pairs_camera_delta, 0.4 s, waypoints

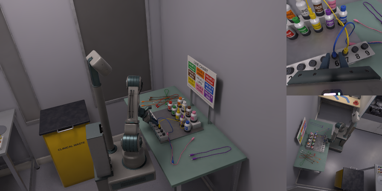R 107 221 1918, 76 52 40, 10 51 -85, 28. Base. Camera 1295, -9 -85 -53

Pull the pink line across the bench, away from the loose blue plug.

position x=-34 y=-28 z=-24 rotation rx=-0.9 ry=-0.8 rz=+0.3 | base forward=+0 left=+0 turn_left=+0.0
